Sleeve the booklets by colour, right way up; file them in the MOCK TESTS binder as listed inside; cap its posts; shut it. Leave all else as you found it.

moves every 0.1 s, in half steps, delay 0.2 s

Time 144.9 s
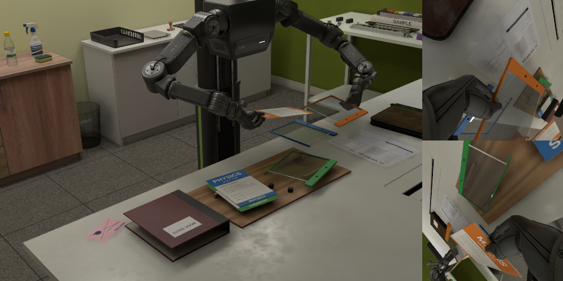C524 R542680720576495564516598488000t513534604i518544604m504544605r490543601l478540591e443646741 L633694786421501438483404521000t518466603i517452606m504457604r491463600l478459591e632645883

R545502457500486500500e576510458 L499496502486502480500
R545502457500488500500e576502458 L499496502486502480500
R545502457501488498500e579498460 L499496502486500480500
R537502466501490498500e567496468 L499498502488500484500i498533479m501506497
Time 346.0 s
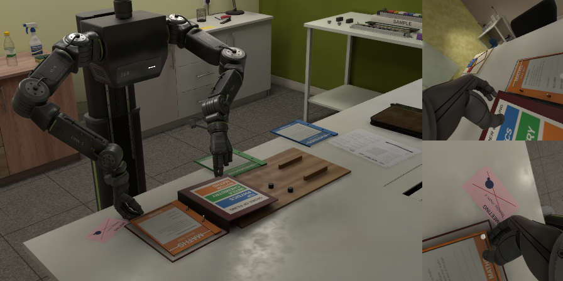C524 R435717614575561475442579520020t513523605i518557605m503555606r489555602l477557592e361626636 L499687628501600491488509599034t512484604i520437606m505437605r492466556l482467550e514630727

hold
R499498504
hold
hold
R489468506496500489500
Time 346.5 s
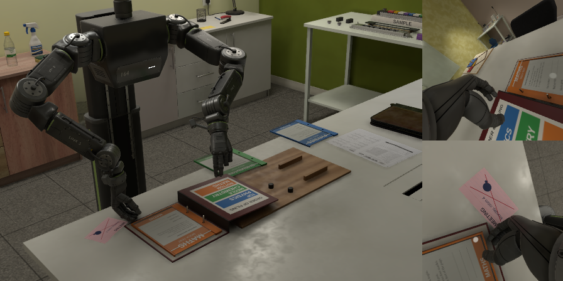C524 R434718614575562475442579519019t513523605i518554605m503555606r489555602l477557592e359626636 L499687628501600491488509599034t512484604i520437606m505437605r492466556l482467550e514630727

R478438510491500477500
R471420512488500468500
R471420512488498468500t500499500i500502500m500502500r500502501l500502500
R474432509485494471500
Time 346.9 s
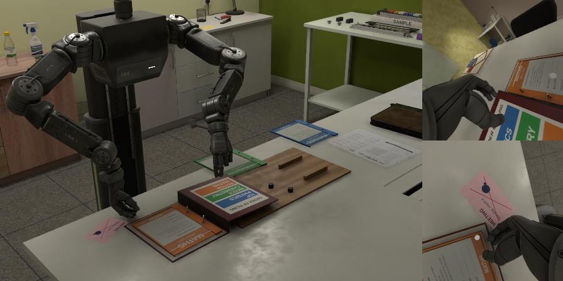C524 R432713615578557473446582518019t513523605i518554605m503555606r489555602l477557592e354624638 L500688628501600491488509599034t512484604i520437606m505437605r492466556l482467550e514630727

R479446506480492474500r500502500
R482462503475490481500
R483476501469486484500
R480486501466484487500
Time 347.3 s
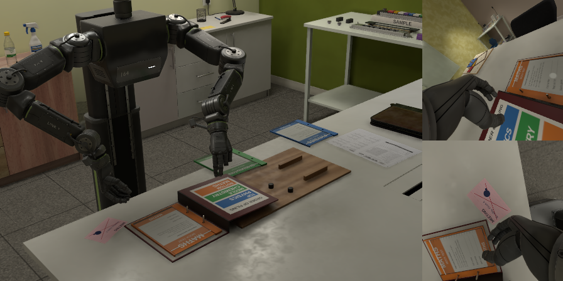C524 R427699616588537471463593507021t512522605i518556605m503557606r489557602l477558592e339619645 L499687628501600491488509599034t512484604i520437606m505437605r492466556l482467550e514630727

R475494502466486487500
R465498507471492488500
R451498513479498487500
R432500523491508486500
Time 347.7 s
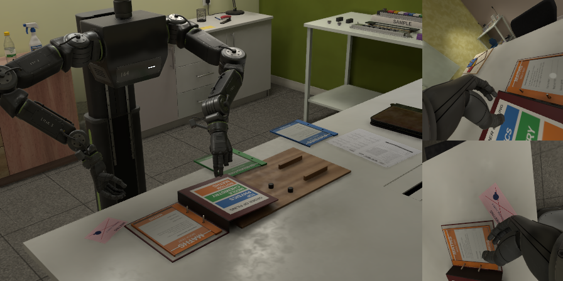C524 R425697615593526472470595488022t512522605i518556605m503557606r489557602l477559592e335619647 L499687628501600491488509599034t512484604i520437606m505437605r492466556l482467550e514630727

R414500532500516484500
R406502535509522484500
R405502536516524485500
R410502536520526486500
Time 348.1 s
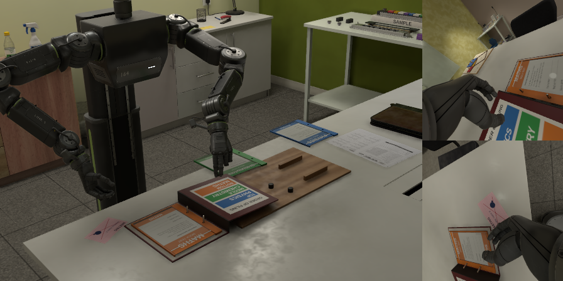C524 R413697618593516467477595481022t512522605i518556605m503557606r489557602l477559592e328616653 L499687628501600491488509599034t512484604i520437606m505437605r492466556l482467550e514630727

R415502534522526484500
R417502534522526484500
R423502531522524484500e469476539
R446502522515516489500
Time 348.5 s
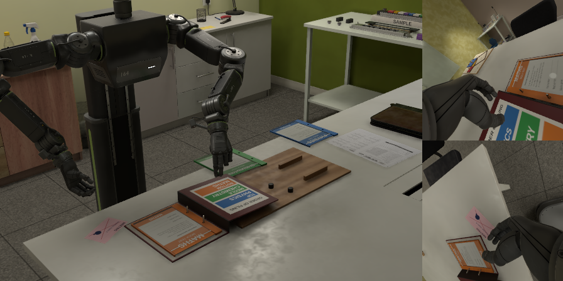C524 R395697624588511453485599496022t512522605i518556605m503557606r489557602l477559592e320608661 L499687628501600491488509599034t512484604i520437606m505437605r492466556l482467550e514630727

R474500512
R492500506
hold
hold
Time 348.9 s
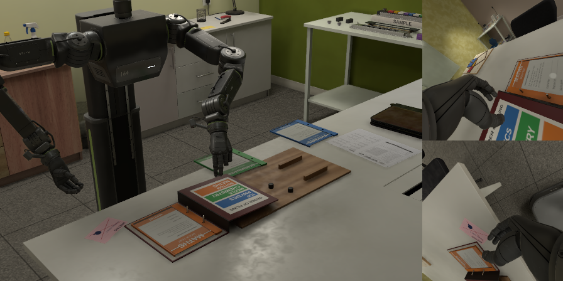C524 R386698627584510446491599505022t512522605i518556605m503557606r489557602l477559592e317606665 L499687628501600491488509599034t512484604i520437606m505437605r492466556l482467550e514630727

hold
B499504500
B498511500
B497519501
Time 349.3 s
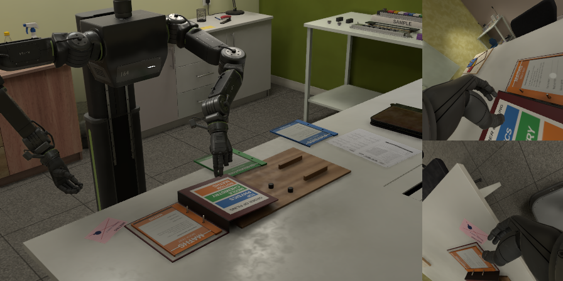C524 R386698628584510446491599505022t512522605i518556605m503557606r489557602l477559592e317606665 L499687628501600491488509599034t512484604i520437606m505437605r492466556l482467550e514630727

B496526501
B494534501
B493541501
B492546502
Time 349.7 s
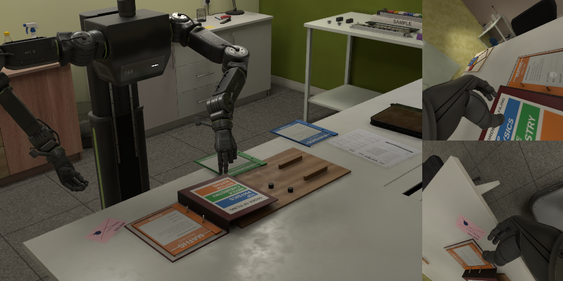C524 R392698635584510446491599505022t512522605i518556605m503557606r489557602l477559592e325606674 L506687635501600491488509599034t512484604i520437606m505437605r492466556l482467550e522630736

B491551502
B491557502
B490561502
B489564502
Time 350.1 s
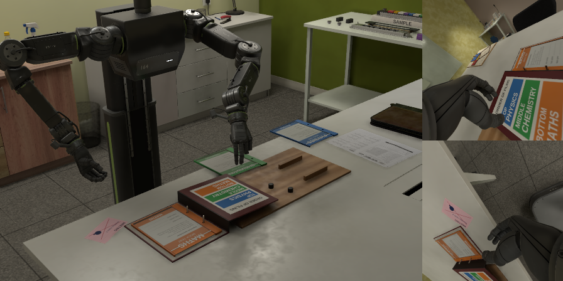C524 R404698649584510447491599505022t512522605i518556605m503557606r489557602l477559592e335606686 L518687650501600491487509599034t512484604i520437606m505437605r492466556l482467550e532630749

B488567502
B488569503
B488569503
B489569502
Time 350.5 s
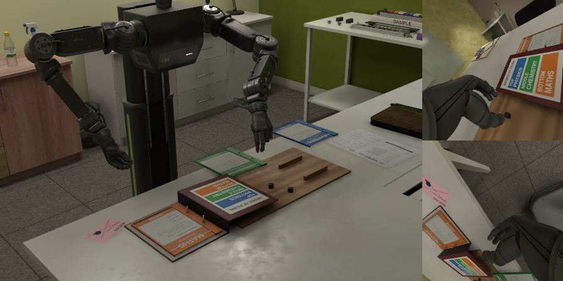C524 R423698671584510447491599505022t512522605i518556605m503557606r489557602l477559592e354606708 L536687673501600491487509599034t512484604i520437606m505437605r492466556l482467550e550630772

B489568502
B489567503
B489564503
B489560502
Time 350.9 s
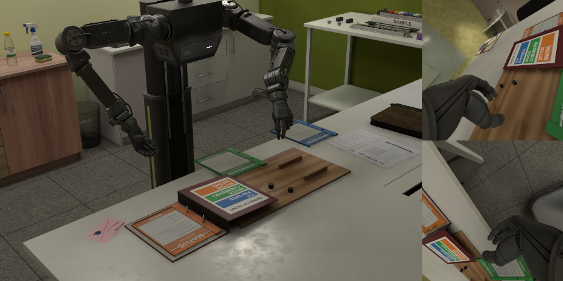C524 R443698695585510448491599505022t512522605i518556605m503557606r489557602l477559592e374606731 L556687698501600491486509599034t512484604i520437606m505437605r492466556l482467550e569630797

B490556502
B492551502
B493545501
B493539501
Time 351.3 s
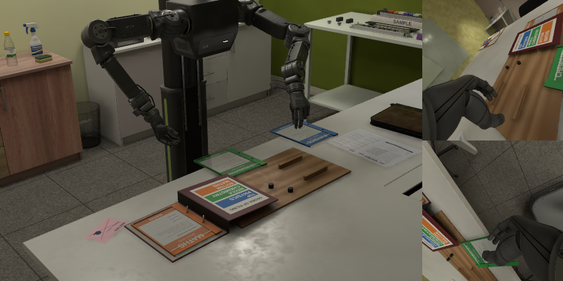C524 R463697720585510449491599505022t512522605i518556605m503557606r489557602l477559592e395606757 L576687723501600491485509598034t512484604i520437606m505437605r492466556l482467550e589630824

B494533501
B496525501
B497518501
B498510500
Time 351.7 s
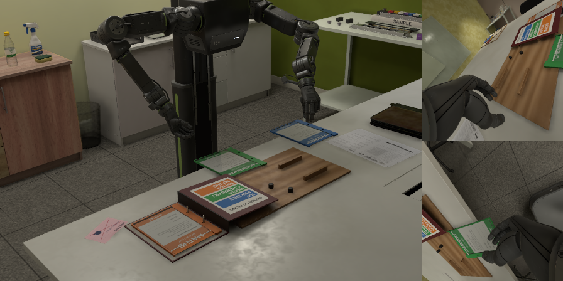C524 R473697731585510449491599505022t512522605i518556605m503557606r489557602l477559592e402606766 L586687735501600491485509598034t512484604i520437606m505437605r492466556l482467550e597630834

hold
hold
hold
hold
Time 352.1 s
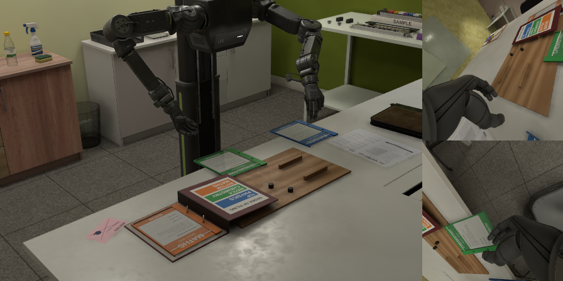C524 R476697736585510449491599505022t512522605i518556605m503557606r489557602l477559592e406606770 L589687740501600491485509598034t512484604i520437606m505437605r492466556l482467550e600630838

hold
R507530501497502497500
R511564496497504495500
R515588495497504492500
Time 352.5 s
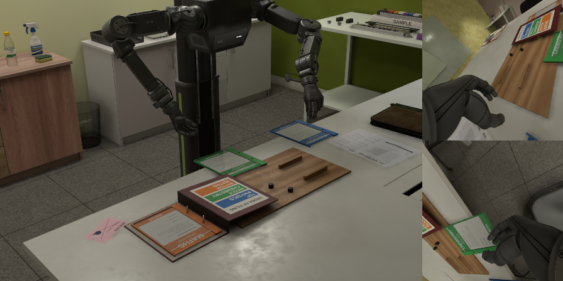C524 R475698735585510449491599505022t512522605i518556605m503557606r489557602l477559592e405606770 L589687739502600491485509598034t512484604i520437606m505437605r492466556l482467550e600630838

R517592493497504492500
R517590496494504492500
R518586497495504493500
R526568491497504495500 L499498504
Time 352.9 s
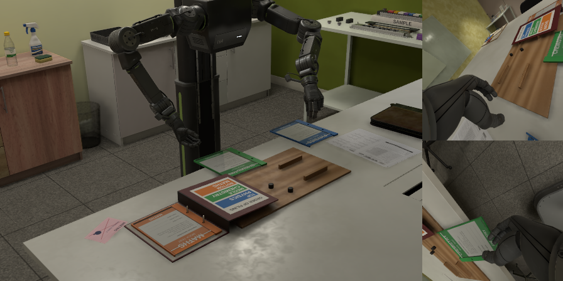C524 R478711734585505447496600503022t512522605i518556605m503557606r489557602l477559592e414617761 L589688739502600492485509598034t512484604i520437606m505437605r492466556l482467550e600630838

R534546482
R544524474498502499500
R545510473
R533502481
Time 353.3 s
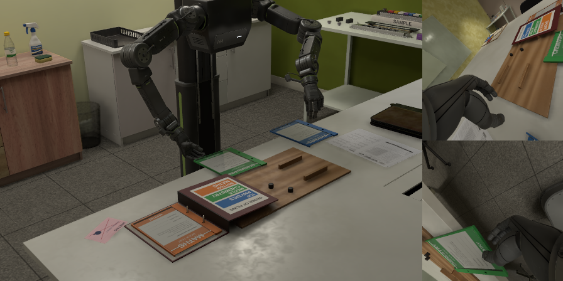C524 R482723732584500446500600500022t512522605i518556605m503557606r489557602l477559592e425629755 L589687739502600491485509598034t512484604i520437606m505437605r492466556l482467550e600630838

hold
hold
Rt500504500i500498500m500497500r500498500l500497500
Rt500506500i500496500m500494500r500496500l500495500
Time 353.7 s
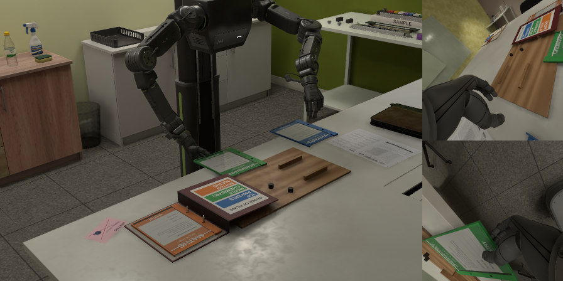C524 R488725728584500445500600500022t512522605i518556605m503557606r489557602l477559592e428632754 L589688739502600491485509598034t512484604i520437606m505437605r492466556l482467550e600630838

Rt500506500i500496500r500496500l500495500
Rt500506500i500496500m500494500r500495500l500495500
Rt500505500i500495500m500494500r500495500l500495500
Rt500505500m500494500r500495500l500495500
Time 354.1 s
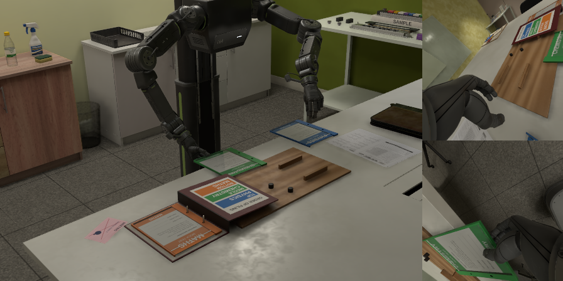C524 R488725728584500445500600500013t513527605i518553605m503552606r489554602l477554592e428632754 L588687739502600491485509598034t512484604i520437606m505437605r492466556l482467550e600630838

Rt500500499i500495500m500494499r500495500l500494500
Rt500500499i500495500m500499499r500495500l501494500
Ri500495500r501500500
Rt500504499i499497500m500498499r500499500l500496500
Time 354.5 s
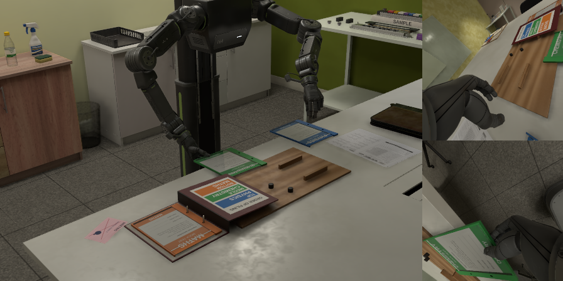C524 R488725728584500445500600500005t512530605i518548605m503547606r489548602l476548592e428632754 L588687739502600491485509598034t512484604i520437606m505437605r492466556l482467550e600630838

Rt502521492i499492496m501493497r500497499l500497500
Rt505536481i498483491m501488495r500495498
Rt508543470i498477485m501486492r501493497
Rt507541471i498477486
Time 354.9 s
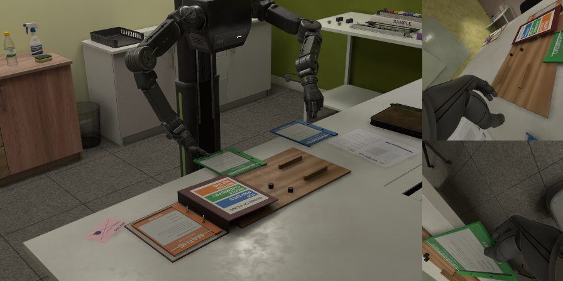C524 R488725728584500445500600500003t512530605i518545606m503546605r489547602l477542592e428632754 L588688739502600491485509598034t512484604i520437606m505437605r492466556l482467550e600630838

Rt507541471m501485492
Rr501492497
hold
hold
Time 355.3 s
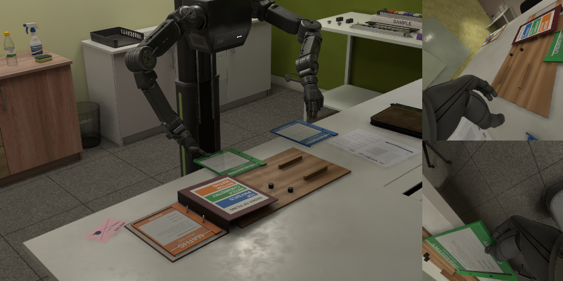C524 R488725728584500445500600500001t512532604i517545605m503546606r489547602l477541592e428632754 L588687739502600491485509598034t512484604i520437606m505437605r492466556l482467550e600630838

hold
hold
R502500501
hold
hold
R499500502
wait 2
R511496512 L460498510
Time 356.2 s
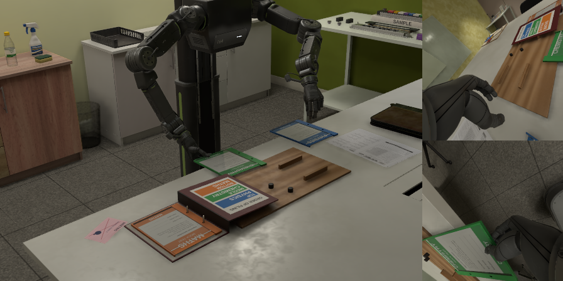C524 R488725728584500445500600499001t512532604i517545605m502546606r489546603l477541592e428632754 L588687739502600491485509598034t512484604i520437606m505437605r492466556l482467550e600630838

R520492520500500497500 L420498515
R523488523494500489500 L391498522
R520482517489500480500t507540472m502484491r502491496 L384498524
R515472513482500471500 L384498524499502502500
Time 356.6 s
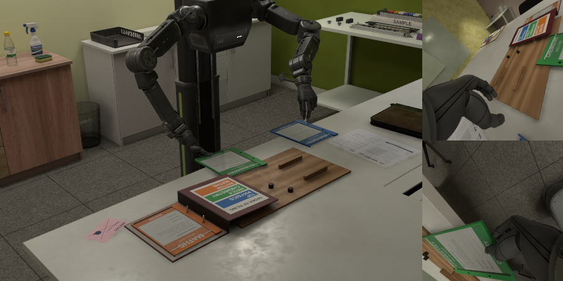C524 R490724730583498445501600498001t512532604i517545605m502546606r489546603l477541592e429633753 L578688741502600492485509598034t512484604i520437606m505437605r492466556l482467550e599632838

R512462510479498469500 L391500522e475512481
R512440505483498474500 L425500517
R513418501489500482500r500496498
R515400495494500489500
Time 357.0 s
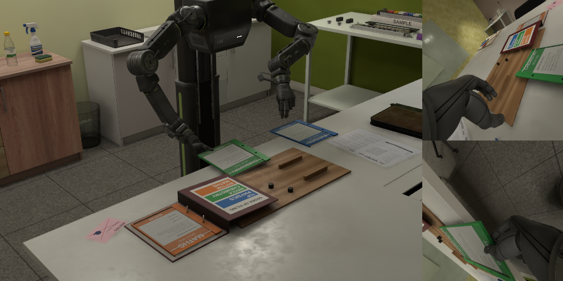C524 R492719731582481446516598489001t514531604i517545605m504544605r490542601l477541592e430635754 L560688744501600491485509598034t512484604i520437606m505437605r492466556l482467550e596634836

R515398495494498495500 L499498504
R518416497490496502500
R521438500484494510500
R527464505477492517500
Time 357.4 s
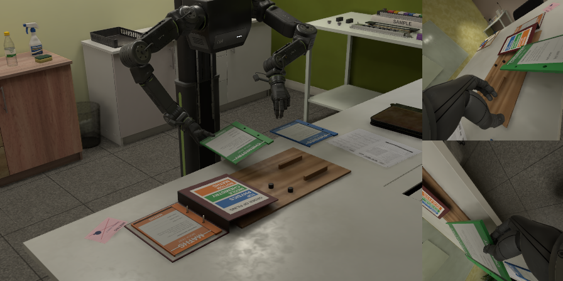C524 R495703730581475447521597485001t515531604i517546605m504544605r490541600l477541592e423627755 L558688745501600491485509599034t512484604i520437606m505437605r492466556l482467550e595634835

R532484506472488523500t503541471i499476486r500499500
R533496510471488528500
R531502511472488526500
R521502510480492517500
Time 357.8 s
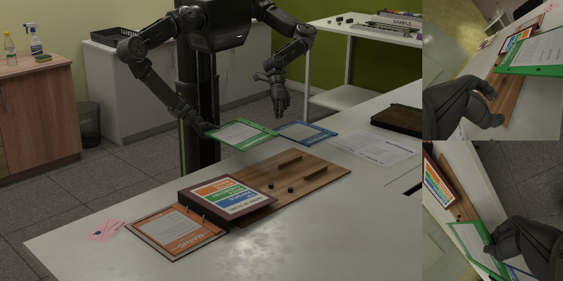C524 R501697731588479456508595471001t515531604i517546605m504544605r490541601l477541592e421623756 L558688745501600491485509599034t512484604i520437606m505437605r492466556l482467550e595634835

hold
hold
hold
hold
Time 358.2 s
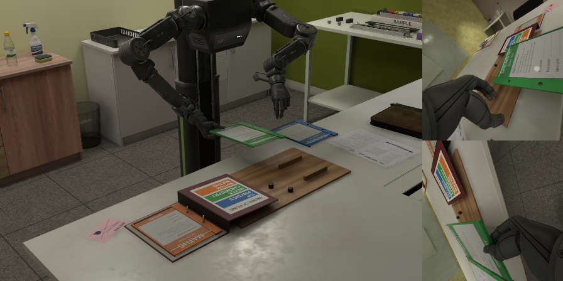C524 R503698732591483461502593464001t515531604i517546605m504544605r490541601l477541592e422624755 L558688745501600491485509599034t512484604i520437606m505437605r492466556l482467550e595634835

B501498500
B503494500
Rt502541471m500486491 B505487499
B508479499
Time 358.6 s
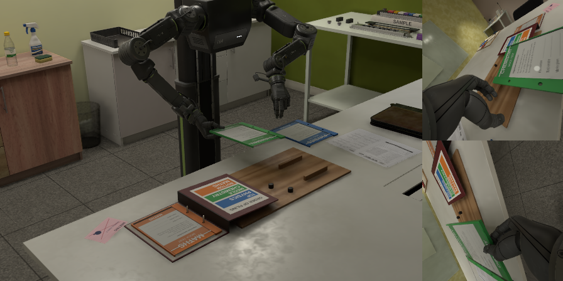C524 R503698731591483461502593464001t515531604i517546605m504544605r490541601l477541592e422624755 L558688744501600491485509599034t512484604i520437606m505437605r492466556l482467550e595634835

B511473499
B514467498
B516461498
B518455498
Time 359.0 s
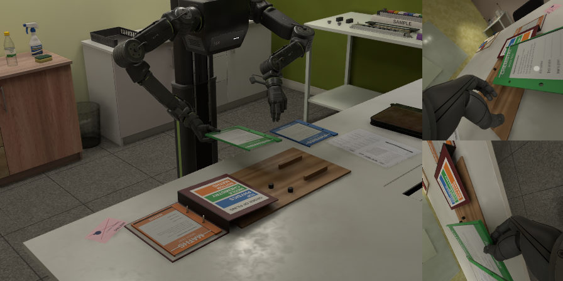C524 R498698722590483461502593464001t514531604i517546605m504544605r490541601l477541592e418624747 L553688734501600491486509599034t512484604i520437606m505437605r492466556l482467550e591634826

B519451497
B521447497
Rt501541471i498476486r500500501 B523444497
B524441497
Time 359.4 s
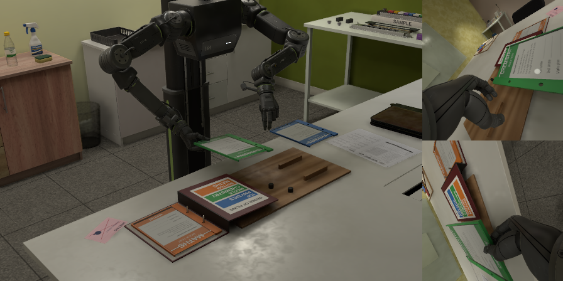C524 R488698702590483460502593464001t514531604i517546605m504544605r490541601l477541592e409624729 L542688714501600491487509599034t512484604i520437606m505437605r492466556l482467550e582634807

B524439497
Rt502541472i498477487r501497499 B525438497
R500496503 B525438497
B525439497
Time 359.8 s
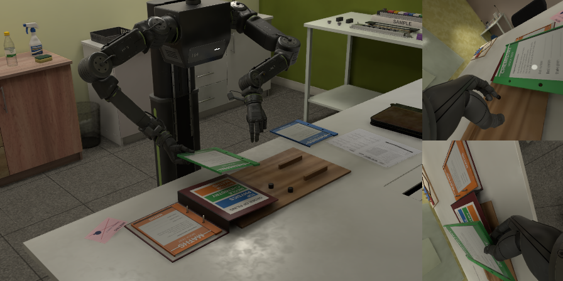C524 R474698676590483459501593464001t514531604i518545605m504544605r489542602l477541592e396624705 L529688688501600491487509599034t512484604i520437606m505437605r492466556l482467550e569634781

B524440497
B524441497
B523444497
B521448497
